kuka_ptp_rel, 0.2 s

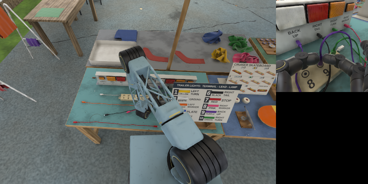R joints -26 81 -2 117 63 -78 110, 621 -24 913, 71 -64 -30, -68 -73 -2, 4, tips 0 -17 159, 30 94 176, 0 10 161, -30 95 176. Torso joints 771. Base. Head -2 57. Camera 9 202 1909, 55 -2 -83, -3 -100 0

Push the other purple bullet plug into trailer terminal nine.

GRIP(0.0)
